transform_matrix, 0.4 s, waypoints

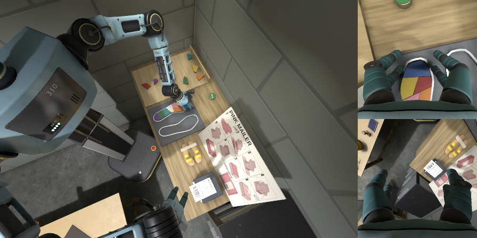R 552 -112 358, 0 0 -100, 0 100 0, 112, tips 19 -66 131, 19 66 131, -19 66 131, -19 -66 131. L 368 415 40, 37 28 -88, 60 -80 0, 61, tips 19 39 131, 19 -39 131, -19 -39 131, -19 39 131. Base. Camera 561 -11 975, -20 30 -93, 89 45 -5
right matrix: -1.000 0.000 -0.002 0.552 0.000 1.000 -0.002 -0.112 0.002 -0.002 -1.000 0.358; gripper: 0.112; thumb: 0.019 -0.066 0.131; index: 0.019 0.066 0.131; middle: -0.019 0.066 0.131; ring: -0.019 -0.066 0.131
left matrix: 0.708 0.599 0.373 0.368 0.530 -0.800 0.281 0.415 0.467 -0.001 -0.884 0.040; gripper: 0.061; thumb: 0.019 0.039 0.131; index: 0.019 -0.039 0.131; middle: -0.019 -0.039 0.131; ring: -0.019 0.039 0.131
base: 0.000 0.000 0.000

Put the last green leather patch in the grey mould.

right matrix: -1.000 0.000 -0.001 0.552 0.000 1.000 -0.001 -0.112 0.001 -0.001 -1.000 0.358
left matrix: 0.661 0.667 0.343 0.361 0.603 -0.745 0.285 0.426 0.446 0.018 -0.895 0.066; gripper: 0.062
base: 0.000 0.000 -0.001
